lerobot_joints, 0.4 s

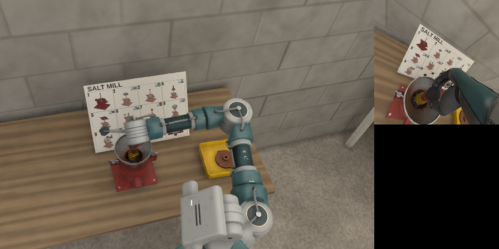R joints 98 37 -94 107 60 -97 103, 570 -106 1007, 0 2 -100, 82 -58 -1, 30, tips 14 23 124, 24 68 126, 6 68 125, -10 43 56, -22 42 51. Torso joints 671. Base. Camera -87 302 2153, 42 -43 -80, -61 -78 10
{"j1.pos": 97.7, "j2.pos": 36.6, "j3.pos": -93.7, "j4.pos": 106.6, "j5.pos": 60.3, "j6.pos": -97.5, "j7.pos": 103.2, "grip.pos": 32, "thumb_x.pos": 14.1, "thumb_y.pos": 22.8, "thumb_z.pos": 123.9, "index_x.pos": 23.9, "index_y.pos": 68.0, "index_z.pos": 125.6, "middle_x.pos": 6.3, "middle_y.pos": 68.4, "middle_z.pos": 125.2, "ring_x.pos": -9.9, "ring_y.pos": 42.9, "ring_z.pos": 56.0, "little_x.pos": -21.9, "little_y.pos": 41.7, "little_z.pos": 50.6, "t1.pos": 670.8, "forward.pos": 0.0, "left.pos": 0.0, "turn_left.pos": 0.0}

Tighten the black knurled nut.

{"j1.pos": 106.0, "j2.pos": 23.7, "j3.pos": -106.3, "j4.pos": 91.6, "j5.pos": 79.6, "j6.pos": -107.7, "j7.pos": 136.5, "grip.pos": 17, "thumb_x.pos": 15.5, "thumb_y.pos": 26.7, "thumb_z.pos": 123.4, "index_x.pos": 23.5, "index_y.pos": 66.1, "index_z.pos": 125.1, "middle_x.pos": 6.6, "middle_y.pos": 65.8, "middle_z.pos": 124.7, "ring_x.pos": -10.0, "ring_y.pos": 42.8, "ring_z.pos": 55.9, "little_x.pos": -21.2, "little_y.pos": 40.9, "little_z.pos": 51.3, "t1.pos": 670.2, "forward.pos": -0.2, "left.pos": 0.1, "turn_left.pos": 0.0}
